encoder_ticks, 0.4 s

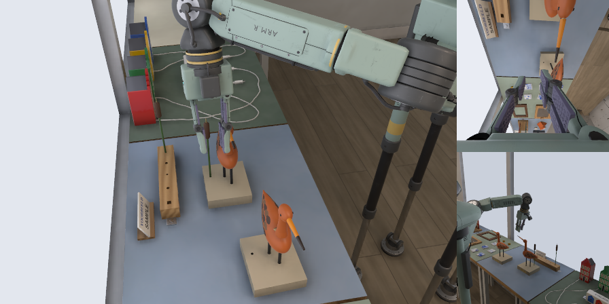R joints -25 120 85 84 74 107 54, 740 -138 1037, 11 25 -96, -91 40 0, 28. Torso joints 607. Camera 1057 380 1522, -43 -63 -65, -81 58 -3
1762,3412,3010,3004,2885,3271,2666,28,607

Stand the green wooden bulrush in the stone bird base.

1931,3376,3039,2860,2877,3260,2643,28,607
